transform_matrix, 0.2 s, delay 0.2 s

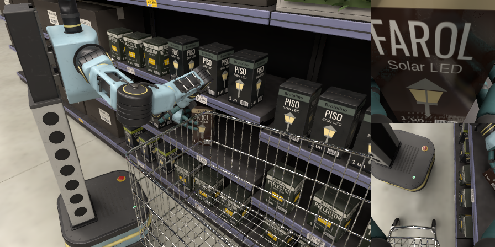R 333 -246 369, -21 60 -77, 95 32 0, 112, tips 19 -94 113, 19 94 113, -19 94 113, -19 -94 113. L 572 -4 127, 80 -56 -19, -57 -82 0, 112, tips 19 64 130, 19 -83 122, -19 -76 124, -19 62 131. Camera -69 -1155 906, 38 77 -52, 89 -46 -3
right matrix: -0.247 0.946 -0.208 0.333 0.731 0.323 0.601 -0.246 0.636 -0.003 -0.771 0.369; gripper: 0.112; thumb: 0.019 -0.094 0.113; index: 0.019 0.094 0.113; middle: -0.019 0.094 0.113; ring: -0.019 -0.094 0.113
left matrix: 0.153 -0.574 0.804 0.572 -0.111 -0.819 -0.563 -0.004 0.982 -0.003 -0.189 0.127; gripper: 0.112; thumb: 0.019 0.064 0.130; index: 0.019 -0.083 0.122; middle: -0.019 -0.076 0.124; ring: -0.019 0.062 0.131

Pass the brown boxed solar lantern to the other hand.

right matrix: -0.247 0.946 -0.208 0.333 0.731 0.323 0.602 -0.246 0.637 -0.003 -0.771 0.368
left matrix: 0.155 -0.574 0.804 0.572 -0.111 -0.819 -0.563 -0.005 0.982 -0.003 -0.191 0.138; thumb: 0.019 0.059 0.132; index: 0.019 -0.075 0.127; middle: -0.019 -0.058 0.131; ring: -0.019 0.047 0.135
